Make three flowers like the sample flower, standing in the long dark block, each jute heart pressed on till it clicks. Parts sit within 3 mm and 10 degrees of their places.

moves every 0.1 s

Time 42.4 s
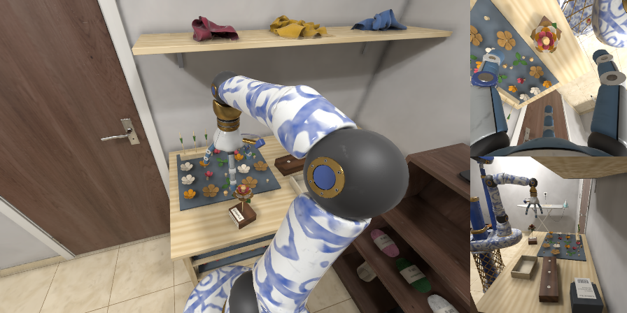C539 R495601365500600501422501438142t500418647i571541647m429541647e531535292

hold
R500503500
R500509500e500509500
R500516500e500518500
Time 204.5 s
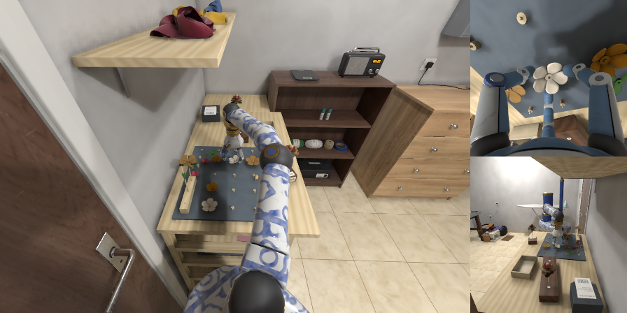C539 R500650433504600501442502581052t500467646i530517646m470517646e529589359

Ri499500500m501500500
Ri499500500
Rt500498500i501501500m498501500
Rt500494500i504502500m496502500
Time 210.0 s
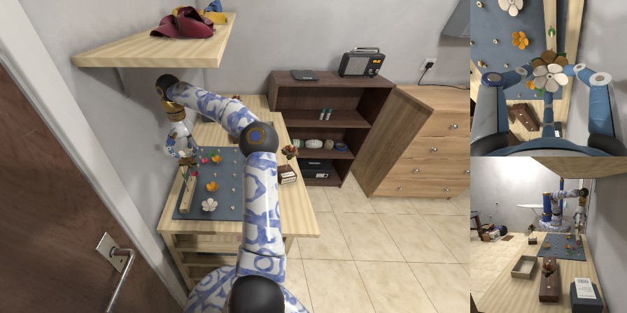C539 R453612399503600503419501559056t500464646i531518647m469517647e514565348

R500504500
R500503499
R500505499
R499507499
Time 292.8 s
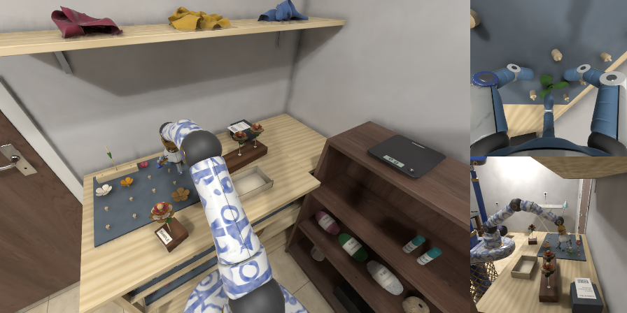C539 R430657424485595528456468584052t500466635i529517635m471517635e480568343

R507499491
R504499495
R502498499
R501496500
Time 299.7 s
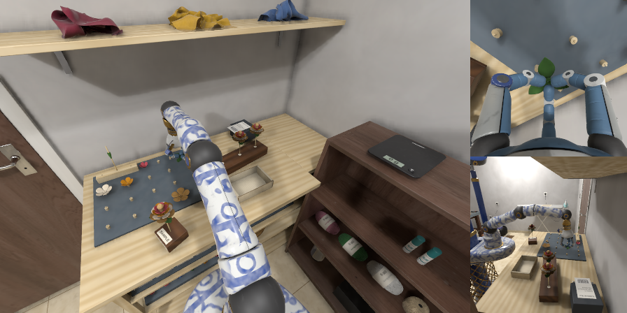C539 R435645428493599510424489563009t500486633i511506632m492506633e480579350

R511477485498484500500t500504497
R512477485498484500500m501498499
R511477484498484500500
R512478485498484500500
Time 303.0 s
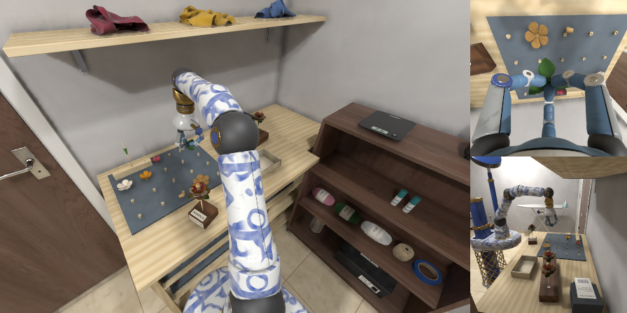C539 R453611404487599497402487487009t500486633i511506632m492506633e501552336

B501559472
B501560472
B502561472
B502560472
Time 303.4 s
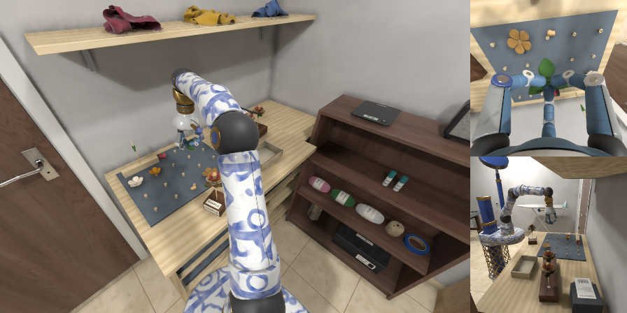C539 R453611404487599497402487487009t500486633i511506632m492506633e501552336

B501559473
R501500500 B501558474
B501556474
B501553475
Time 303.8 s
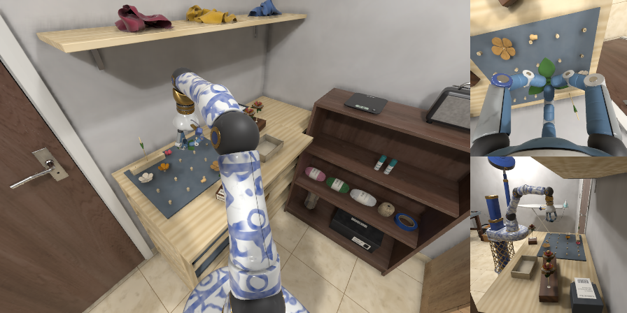C539 R453611404487599497402487487009t500486633i511506632m492506633e501552336

B501550477
B501547478
B501543480
B500538482
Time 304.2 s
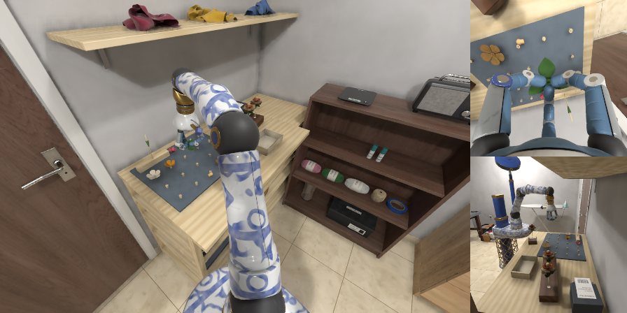C539 R453611404487599497402487487009t500486633i511506632m492506633e501552335

B500534484
B500529486
B500524489
B500518492
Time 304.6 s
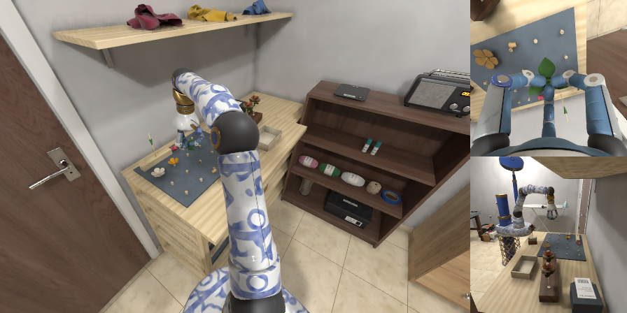C539 R453611404487599497402487487009t500486633i511506632m492506633e500552335

B500513494
B500507497
B502505498
B506511494
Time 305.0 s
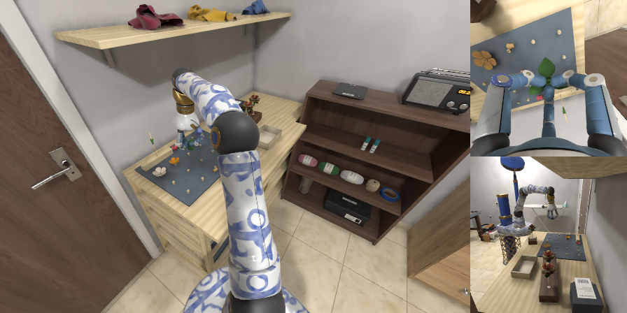C539 R453611404487599497402487487009t500486633i511506632m492506633e499552334

B512524487
B518537481
B524546477
B527551474
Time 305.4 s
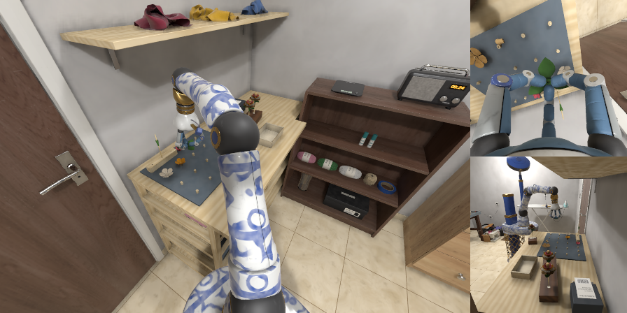C539 R453611404487599497402487487009t500486633i511506632m492506633e502552334

B528553472
B526551473
B523545477
B518536482
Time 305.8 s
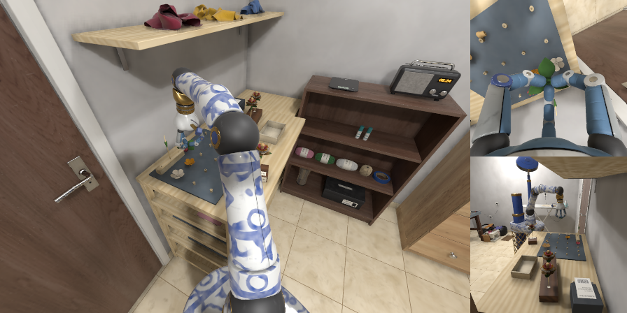C539 R453611404488599497402487487009t500486633i511506632m492506633e502552334

B512524488
B506511494
B505504497
B510505495
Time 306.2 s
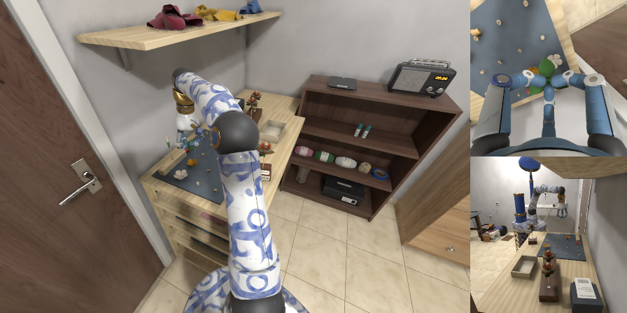C539 R453611404487599497402487487009t500486633i511506632m492506633e499552334

B518512490
B526517485
B533521482
B537524480
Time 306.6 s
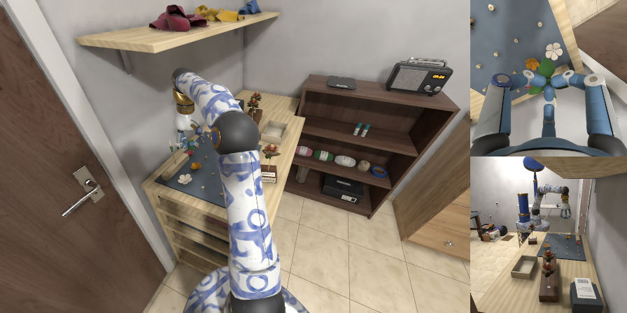C539 R453611404487599497402487487009t500486633i511506632m492506633e499552334

B540526478
B542527477
B542527478
B539525479
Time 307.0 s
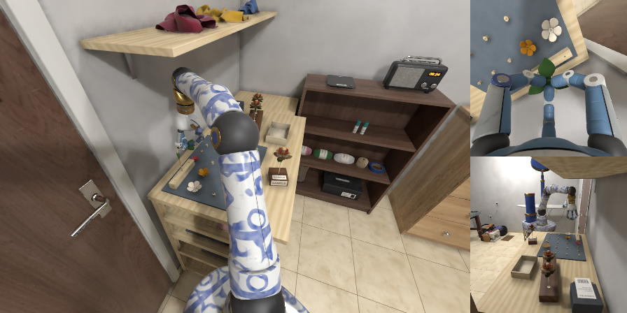C539 R453611404487599497402487487009t500486633i511506632m492506633e502552333

B535523481
B531520483
B525516487
B517511491
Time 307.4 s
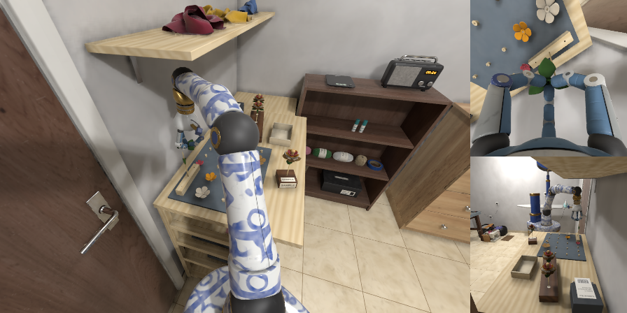C539 R453611404488599497402487487009t500486633i511506632m492506633e500552334

B508505495
hold
hold
hold
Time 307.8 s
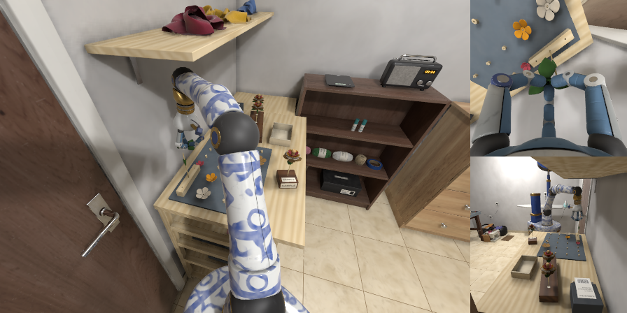C539 R453611404487599497402487487009t500486633i511506632m492506633e499552334

hold
hold
R499500501
R492503508
R485505516
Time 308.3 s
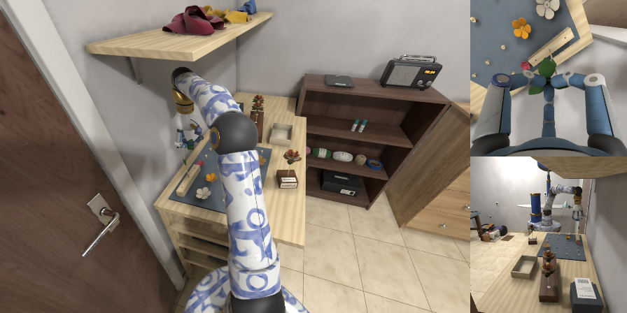C539 R452611406487599497402487487009t500486633i511506632m492506633e498553336

R481507520
R482507518
R488507512i496497497
R495507505i497498498
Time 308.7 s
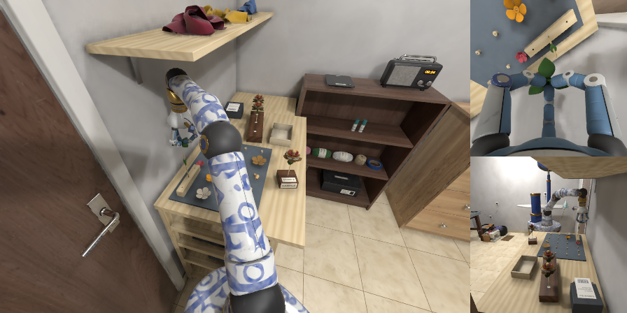C539 R445614412488599496402487487009t500486633i511506632m492506633e491563343

R499505501
R500503500
hold
hold
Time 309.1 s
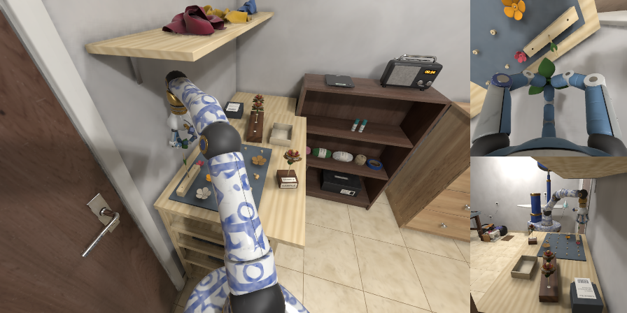C539 R445616413488599497402487487009t500486633i511506632m492506633e491563344

hold
R502499492500500501500
R505499484500500502500
R507500479500499502500
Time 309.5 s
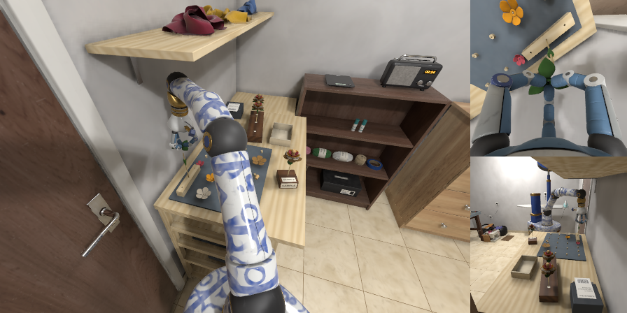C539 R446616409486599497402485487009t500486633i511506632m492506633e494559341

R506502481499499502500
R503503487
R502502493
R501503497
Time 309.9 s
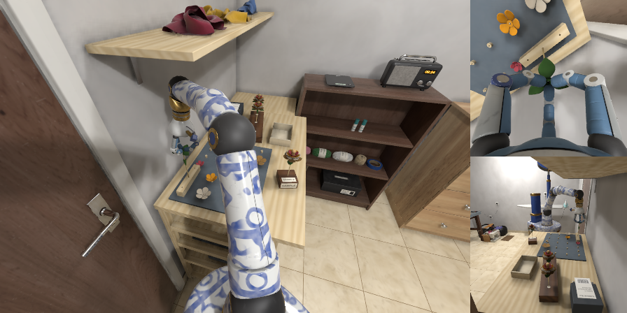C539 R447617404484599496402484486009t500486633i511506632m492506633e498553335

R501502499
R500503499
R500504499
R500504500
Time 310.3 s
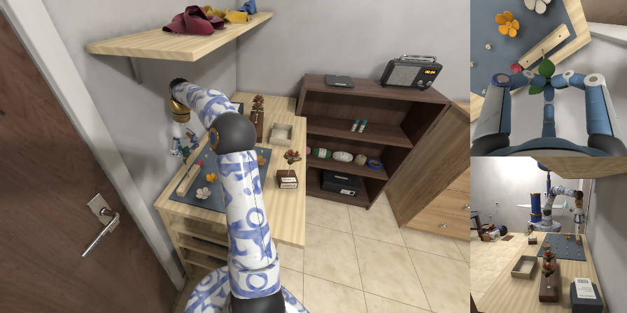C539 R447619403484599496402484486009t500486633i511506632m492506633e498553335

R501504500
R500506499
R500508499
R500510499
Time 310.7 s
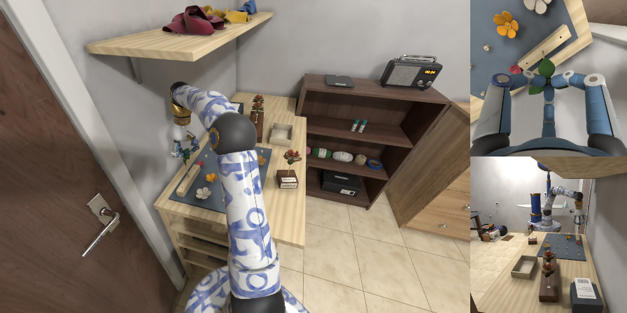C539 R447622403484599496402484486009t500486633i511506632m492506633e498553335

R501511499
R500511498
R500510499
R500506499
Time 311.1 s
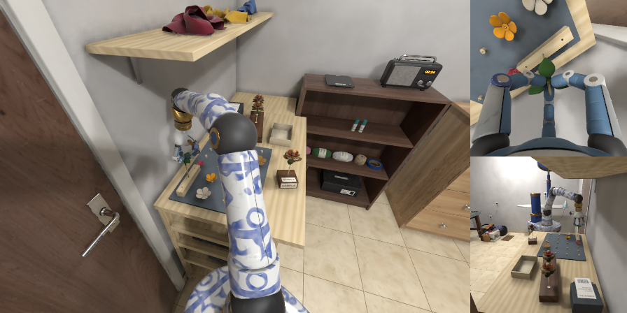C539 R447626403484599496402484486009t500486633i511506632m492506633e499553335

hold
hold
hold
hold
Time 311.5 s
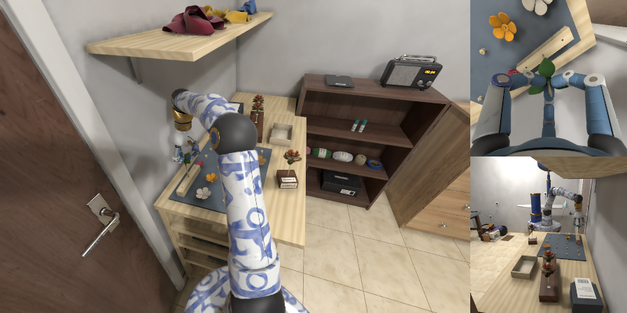C539 R447626402484599496402484486009t500486633i511506632m492506633e499553335

hold
Rt500502498i498498498m500499499
Rt500501500i499499500m500499500
R500501500t500499500i501500500m499500500
Rt500498500i501501500m499501500
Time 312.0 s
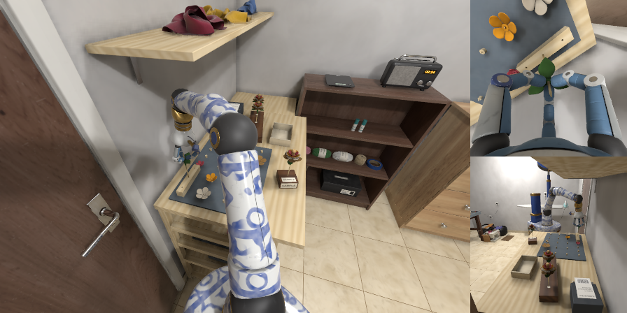C539 R447627402484599496402484486009t500486633i511506632m491506632e499553335

Rt500498500i502502500m498501500
Rt500497500i503502500m497502500
Rt500493500i507504500m491505500
Rt500488501i511506500m487507500
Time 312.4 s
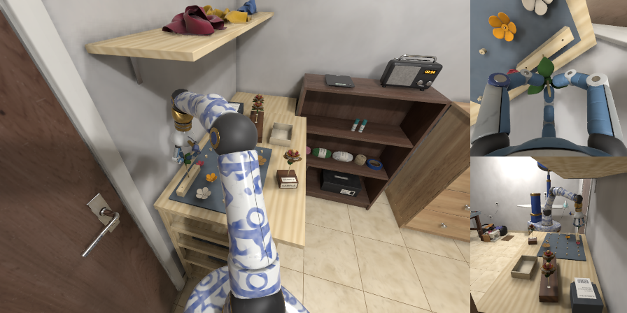C539 R447627402484599496402484486017t500482633i515508632m488508632e499553335

Rt500486501i512507500m486508500
hold
Rt500496500m494503500
hold
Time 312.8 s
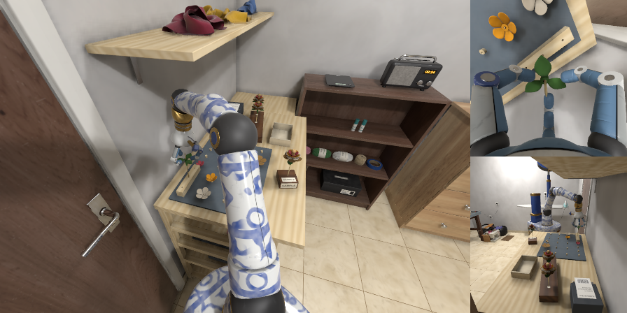C539 R447627402484599496402484486045t500469634i526515632m474515632e499553335

Rt500500499
R500499500
hold
R500498500
hold
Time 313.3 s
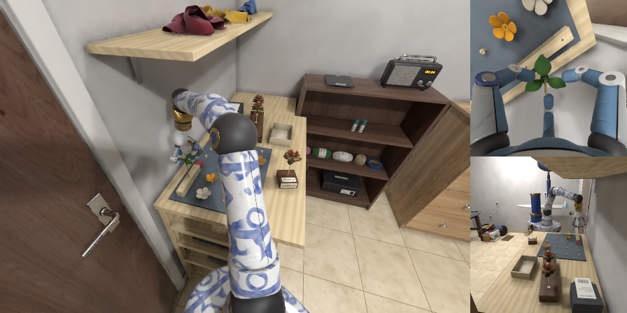C539 R447626402484599496402484486046t500469633i526515632m473516632e499553335

R500497500
R500496500
R500494500
R500491500
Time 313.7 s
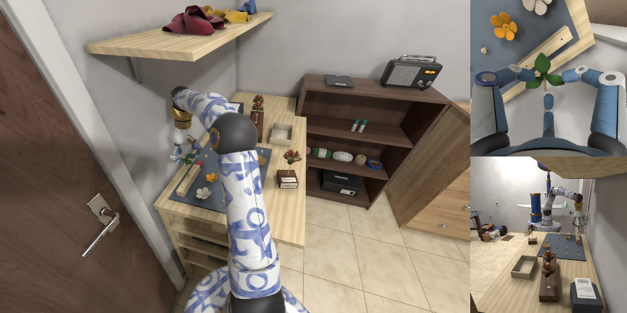C539 R447625402484599496402484486046t500469633i526515632m473516632e499553335

R500489500
R500488500
R501484500
R503480501
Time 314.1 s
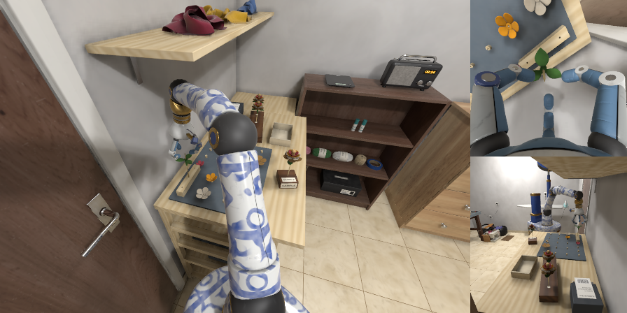C539 R447618403484599496402484486046t500469633i526515632m473516632e499552334

R511480504
R518485506
R517491506
R511495504
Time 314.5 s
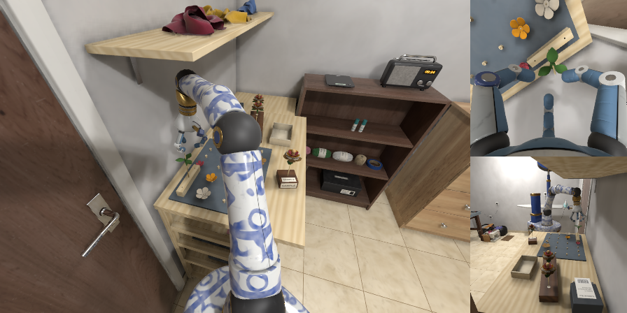C539 R453612405484599496402484486046t500469633i526515632m473516632e500552334

R505498502
hold
R500500500
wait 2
Rt500495505i506503506m495503506
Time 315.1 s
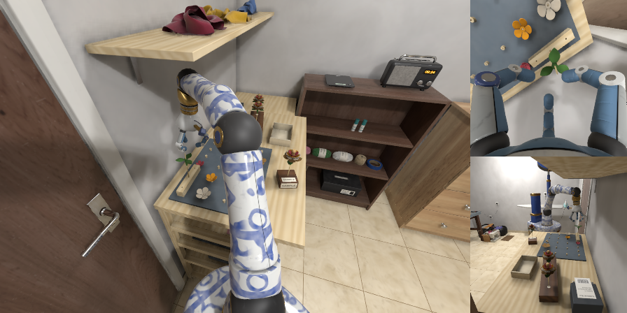C539 R454612405484599496402484486046t500469633i526515632m473516632e501552334

Rt500480513i519511514m481511514
Rt500461515i530517515m470517515
Rt500459508i534520508m467519508
Rt500471501
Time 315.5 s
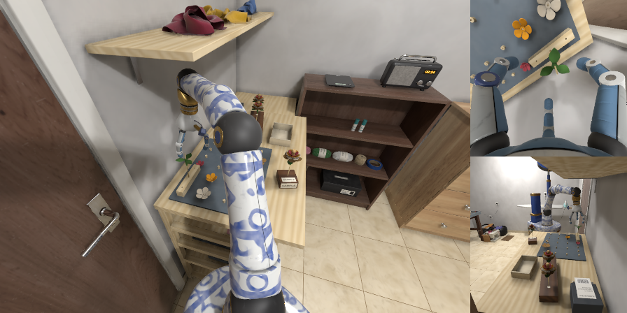C539 R454612405484599496402484486115t500432649i555532649m444532649e501552334

Rt500486498i516509498m485509498
hold
Rt500498499i504502499
R502500501t500505500i498499500m502499500
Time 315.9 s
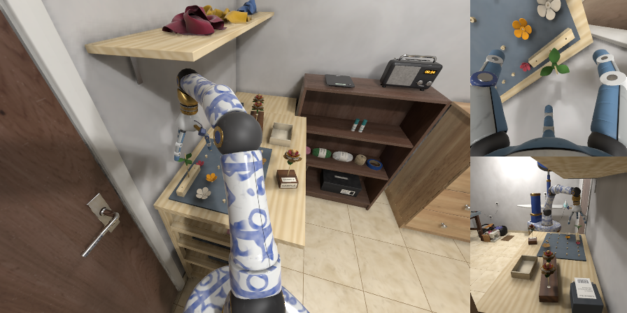C539 R454612405484599496402484486142t500419647i571541647m430541647e501552334

R510503504t500511500i492495500m508495500
R521507508500501499500t500513500i490494500m510494500
R535512512500503498500t500510499i491495499m509494499
R544516516500505497500t500506499i491495499m509495499
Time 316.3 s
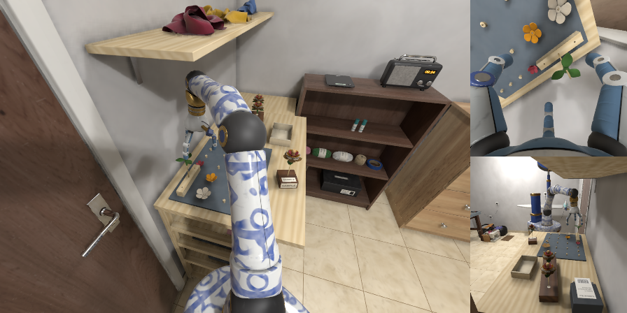C539 R460614407485599496402485487125t500431647i562535647m439535647e504552335

R549517518500506497500t500504500i490495500m510494500
R549518518500506497500t500504500i489494500m511494500
R548518518500506496500t500506500i489494500m511494500
R549518518500506496500t500507500i490494500m510494500
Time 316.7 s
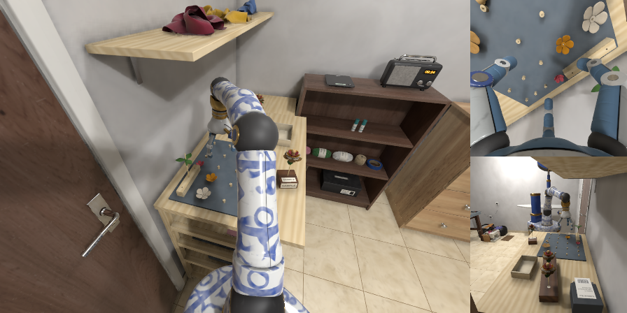C539 R484623416490599497401490497099t500438647i548528646m453527647e510555339

R548519518500506496500t500508500i491494500m504497500
R548519518501506496500t500508500i496497500m504497500
R548519518501506496500t500509500i496498500m504498500
R548520517500506496500t500509500
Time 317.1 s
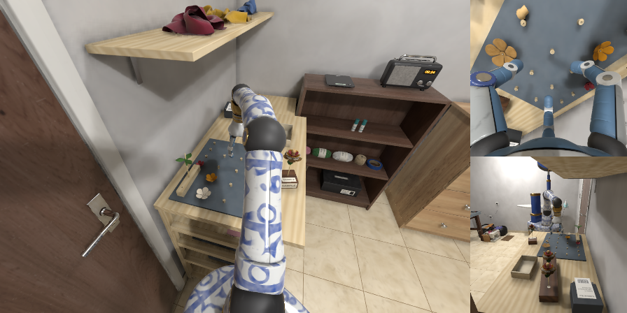C539 R502630423494600498400494504083t500447647i541523646m458524647e516560344

R547521517500506496500t500501500i494497500m506497500
R545521517501505496500t500510499i484491497m517490497
R537519514501504497500t500501500i499499500m501499500
R526517510501503498500t500502500i504503500m496502500
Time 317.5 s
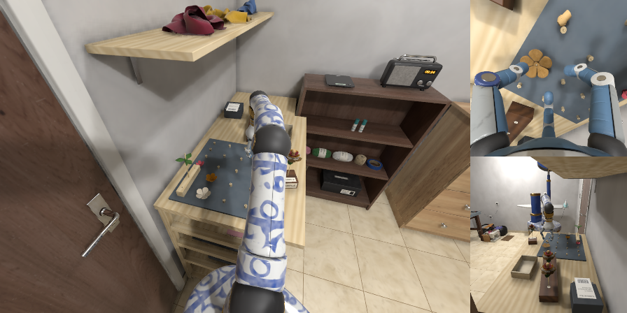C539 R522639430499600498401499512062t500456646i531518645m469518646e522570350

R515512506i508505501
R507507503
hold
hold
